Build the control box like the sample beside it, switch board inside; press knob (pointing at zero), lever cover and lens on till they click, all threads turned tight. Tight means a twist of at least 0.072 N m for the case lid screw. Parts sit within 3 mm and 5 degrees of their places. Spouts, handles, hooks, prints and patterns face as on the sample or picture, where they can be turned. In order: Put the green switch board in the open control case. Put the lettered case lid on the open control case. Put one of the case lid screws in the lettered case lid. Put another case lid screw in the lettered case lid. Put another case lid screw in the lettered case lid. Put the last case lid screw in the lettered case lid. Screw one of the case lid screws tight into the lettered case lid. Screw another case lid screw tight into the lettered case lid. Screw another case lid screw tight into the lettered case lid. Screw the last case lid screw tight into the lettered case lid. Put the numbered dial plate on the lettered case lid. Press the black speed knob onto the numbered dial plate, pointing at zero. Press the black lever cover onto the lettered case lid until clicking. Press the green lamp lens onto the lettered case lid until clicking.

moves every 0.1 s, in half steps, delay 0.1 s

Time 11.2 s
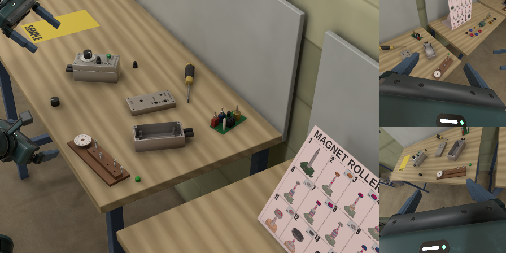C539 R414746541533555577579529446110e391774451 L409720614580554474465507407110e340737681

hold
B503498500
B511494502
B523489504
B534484505
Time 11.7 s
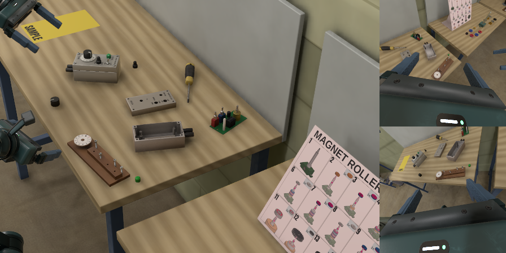C539 R418746540533555577579529446110e396774449 L413719613580554474465507407110e344737680

B544479506
B551475508
B555473509
B557472509
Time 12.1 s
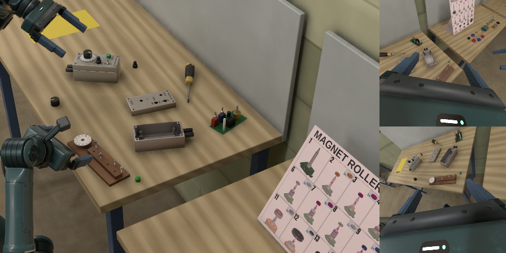C539 R438746535531555578580529448110e413774445 L431719608581554476467507406110e357737675

B557472509
B554474508
B549477507
B541480506
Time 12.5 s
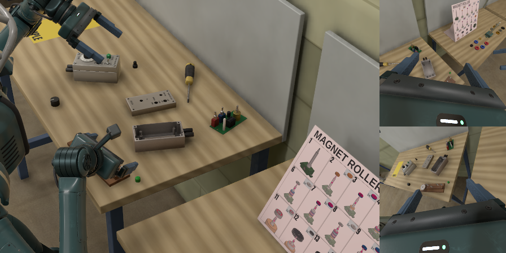C539 R464747530529555579581529450110e442774440 L456720602581554478469507405110e380737667

B533484505
B522489504
B511495502
hold
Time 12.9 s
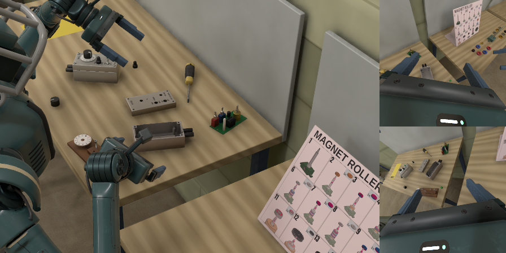C539 R478747527528555579582529451110e460774436 L469720600581554479471507405110e394737663

hold
B494503499
B490505499
hold
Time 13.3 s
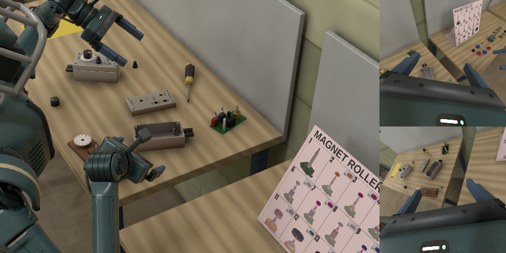C539 R476747528528555579582529451110e459774437 L467720600581554479470507405110e394737663

hold
hold
hold
hold
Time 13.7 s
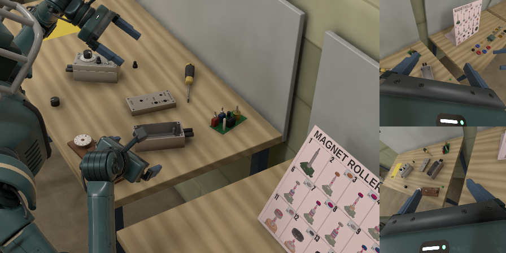C539 R475747528528555579582529451110e457774437 L466720601581554479470507405110e392737664

hold
hold
hold
hold
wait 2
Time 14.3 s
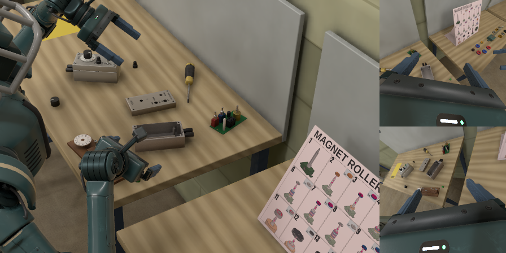C539 R475746528528555579582529451110e457774437 L465720601582554479470507405110e392737664

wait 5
B497501500
B495502499
B495503499
L500500500500500500460 B500500500
L506506503499498503500
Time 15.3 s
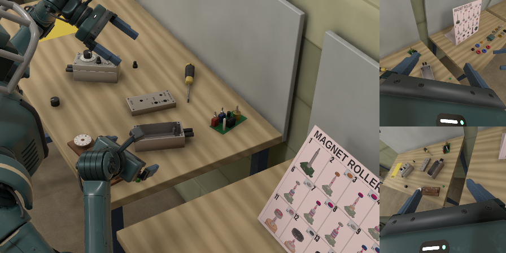C539 R473746529528555579582529450110e455774437 L463719601582554479470507405109e391737664

L515512506498496505500
L523524512496492509500
L535538522493488513500
L552554528492482518500
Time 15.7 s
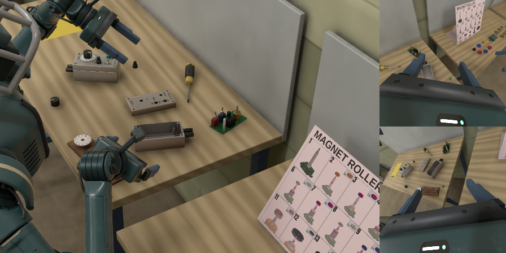C539 R474746528528555579582529451110e456774437 L467722602580557480473505404078e392738664

L564564533491478521500
L566568536492474523500
L567570538492472523500
L569570537491472521500
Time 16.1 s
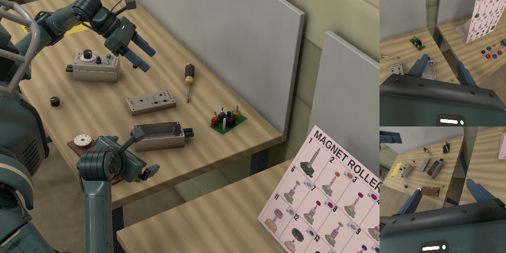C539 R474746528528555579582529450110e456774437 L480735609573567488488495401070e400742662

L569570537493472520500
L567570538495470519500
L567568538495468519500
L567568538496468518500
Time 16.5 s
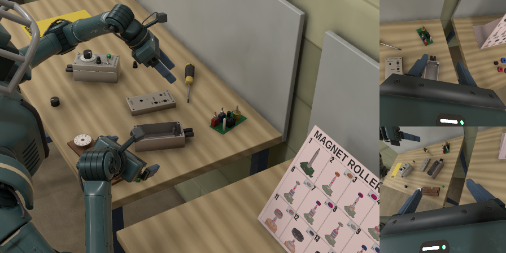C539 R474746528528555579582529450110e456774437 L495751617563578498511489401070e409747658

L569566537498468517500
L568566540497468515500
L568566540499466514500
L568566540501466513500
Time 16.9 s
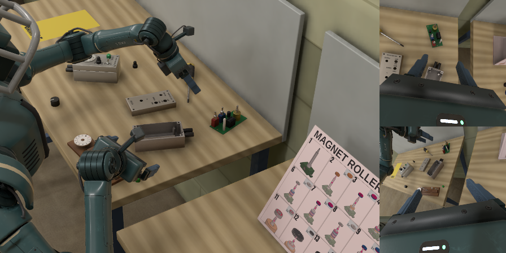C539 R474746528528555579582529450110e456774437 L509765625551586509535489407070e421751651

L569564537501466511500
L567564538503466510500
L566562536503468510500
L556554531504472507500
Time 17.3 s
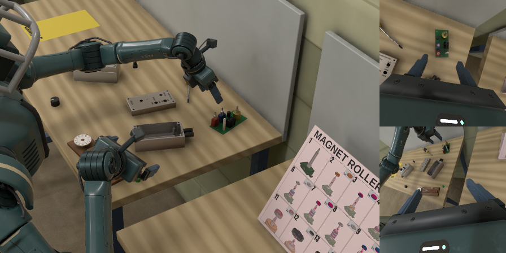C539 R474746528528555579582529450110e456774437 L524780634538590521558495419070e433752640

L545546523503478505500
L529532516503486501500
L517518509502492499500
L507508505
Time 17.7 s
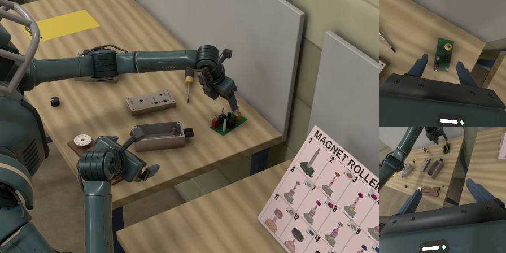C539 R474747528528555579582529450110e456774437 L533791639529591528571500429070e443751629

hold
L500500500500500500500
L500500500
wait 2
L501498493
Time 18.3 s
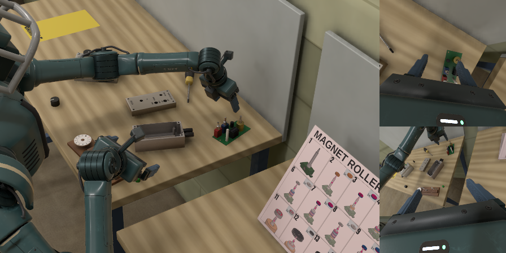C539 R474746528528555579582529451110e456774437 L534792639528591529572500431070e443751628

L502498483
L506498469
L509500458
L509500454500502500500
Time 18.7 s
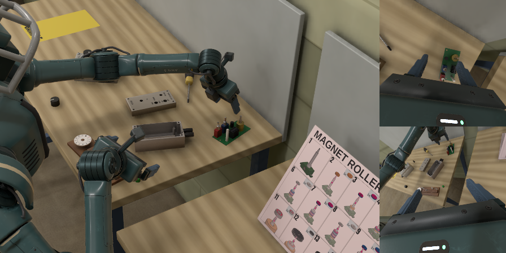C539 R474747528528555579582529451110e456774437 L535792635529591529572500430070e445751626

L505500456
L505502468
L504502482
hold
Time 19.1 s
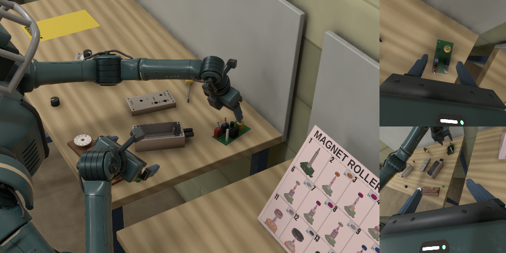C539 R474746528528555579582529451110e456774437 L536792627529591529571500430070e446751623

hold
L500500500
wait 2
L500510500
L500520500
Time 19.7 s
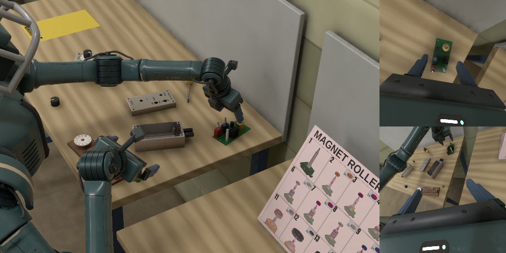C539 R474746528528555579582529451110e456774437 L536792626529591529571500430070e447751623

L500536500
L500544500
L500546500
L498540501
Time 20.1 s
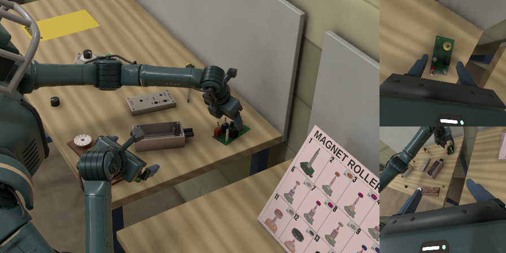C539 R474747528528555579582529451110e456774437 L536800626529591529571500430070e446754622

L500526500
L500514500
hold
L500502500
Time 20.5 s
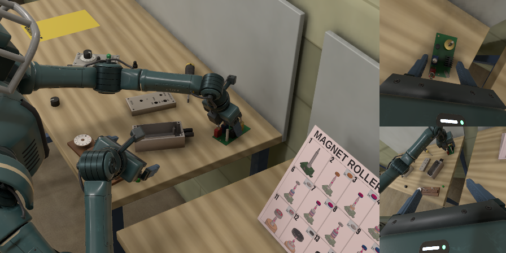C539 R474746528528555579582529451110e456774437 L536805626529591529571500430070e446756621

L500500500498500501494
hold
L500498500500500500494
L500500500500500500494
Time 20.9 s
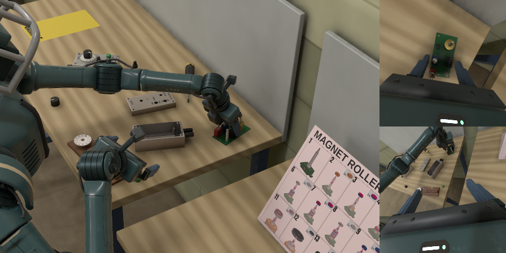C539 R474746528528555579582529451110e456774437 L536805626528592528571499430061e446756621

L500500500500500500494
L500500500500500500494
L500500500500500500494
L500500500500500500494
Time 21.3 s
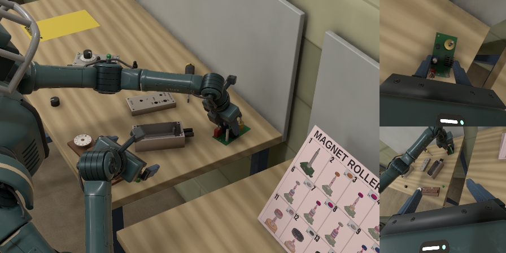C539 R474746528528555579582529451110e456774437 L536805626528592528571500430051e446756621

hold
hold
L500500500500500500494
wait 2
L500498500
L500494500
L500486500
L497478499
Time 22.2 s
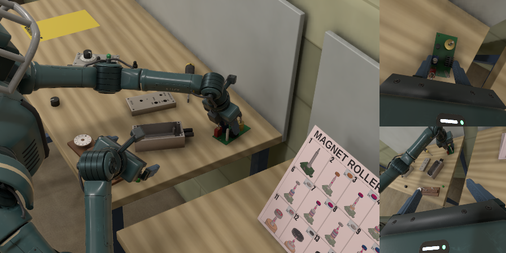C539 R474747528528555579582529451110e456774437 L536804626528592528571500430050e446756621

L489472497500504500500
L477466497500508500500
L459462493498514501500
L441460489499518503500
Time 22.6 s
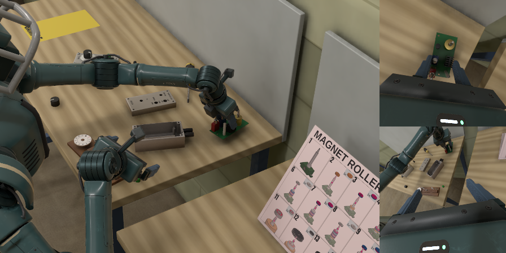C539 R474746528528555579582529451110e456774437 L533798625530592527568499427050e444755625

L423462485499524503500
L411468483499528503500
L403478483499530503500
L400488480499530503500
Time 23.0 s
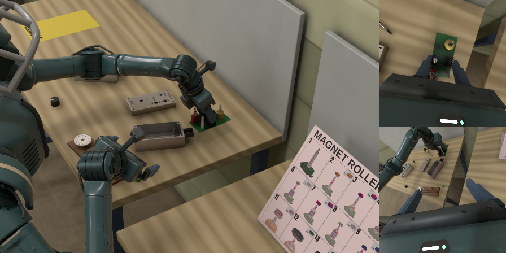C539 R474746528528555579582529451110e456774437 L513790622534592520551500414050e428757643

L398494481498530501500
L398498481498530501500
L402502481498530501500
L407504481500528500500
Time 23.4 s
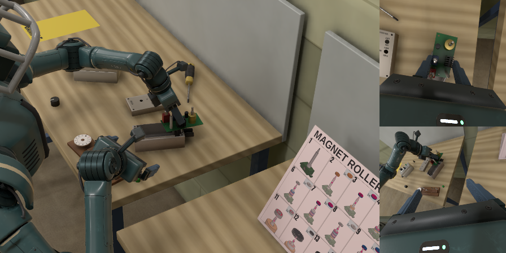C539 R474746528528555579582529451110e456774437 L494789618538592513534500406050e416758651

L425506485500522500500
L446506489500516500500
L467508493500510500500
L485508497500506500500
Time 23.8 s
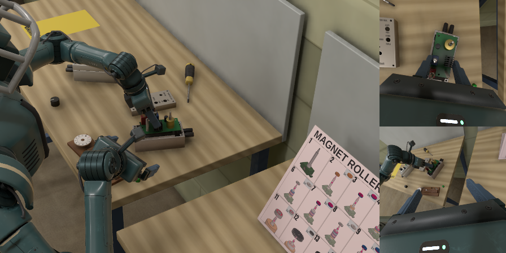C539 R474746528528555579582529451110e456774437 L480790616540592508519500402050e402756658

L495504498
hold
hold
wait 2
L503500501
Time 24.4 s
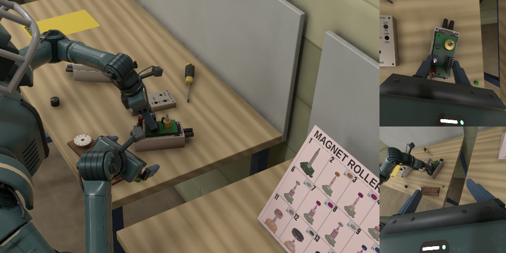C539 R474746528528555579582529451110e456774437 L479791615540592507518500402050e400755659

L503502501
L503504501499500498500
L503508501
L503514501
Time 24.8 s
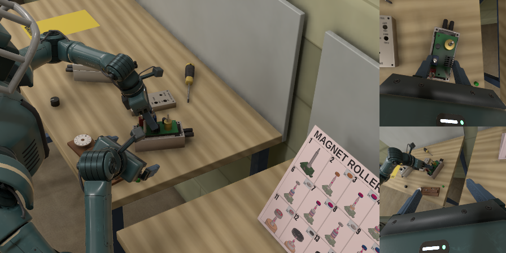C539 R474746528528555579582529451110e456774437 L479792616540591507518499402050e400756659

L501520502
L500522500
L500520500
L500516500
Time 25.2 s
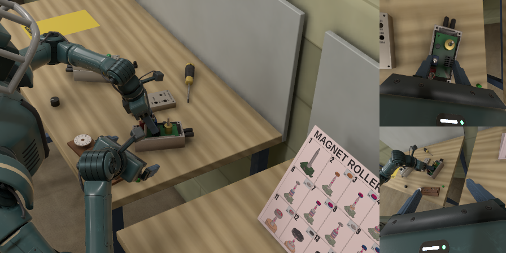C539 R474746528528555579582529451110e456774437 L479796616540591507518499402050e399757659

L500510500
L500506500
hold
hold
L500502500498500501511
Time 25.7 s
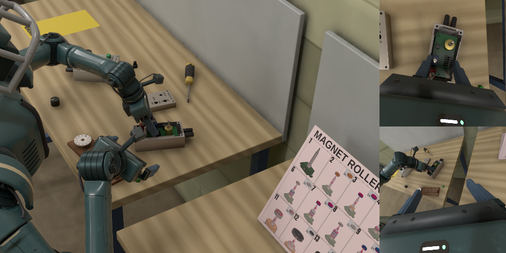C539 R474746528528555579582529451110e456774437 L479797616540591507518500402050e399757659

hold
hold
hold
L500500500
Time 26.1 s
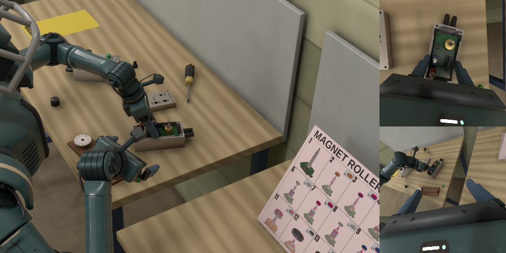C539 R474747528528555579582529451110e456774437 L479798616540592506518499402061e399758659

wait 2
L500490500
L500478500
L500458500
L500442500
L500436500
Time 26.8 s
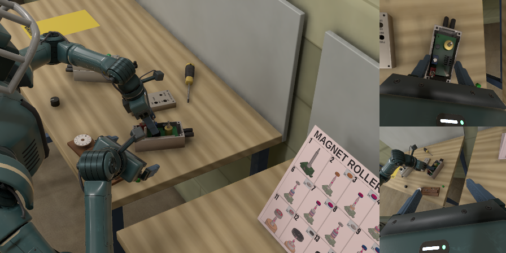C539 R474746528528555579582529451110e456774437 L479793616540591506518499402061e399756659

L500438500
L500454500
L502470499
L502486499
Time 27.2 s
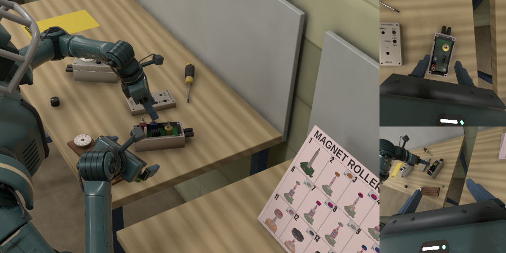C539 R474746528528555579582529451110e456774437 L479780616540591506518499402061e402753659

hold
hold
hold
B498504494
B495511484
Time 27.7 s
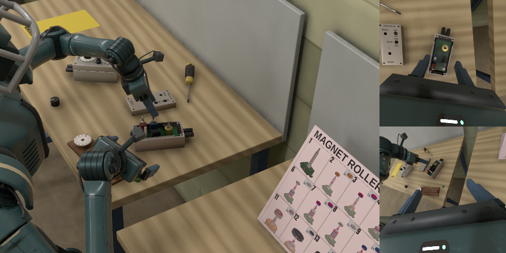C539 R474746528528555579582529451110e456774437 L479779616540592506518499402061e403752659

B491519473
L497500504 B489525464
B487530458
B486533454
